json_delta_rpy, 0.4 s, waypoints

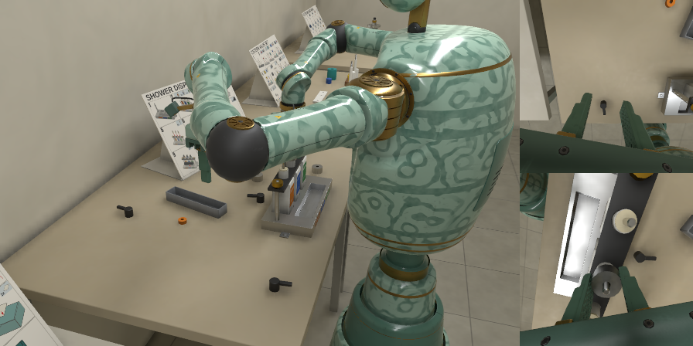R 359 -31 167, 0 1 -100, 72 69 1, 34. L 350 338 270, 0 0 -100, 1 -100 0, 39. Base. Camera -217 1070 730, 47 -76 -45, -85 -52 0

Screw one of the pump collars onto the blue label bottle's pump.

{"right": {"position": {"x": 1.3, "y": -0.7, "z": -2.6}, "rotation": {"roll": 0.0, "pitch": 0.1, "yaw": 6.8}, "grip": 0.42}, "left": {"position": {"x": 0.3, "y": -0.1, "z": 0.0}}, "base": {"forward": 0.0, "left": -0.1, "turn_left": 0.0}}
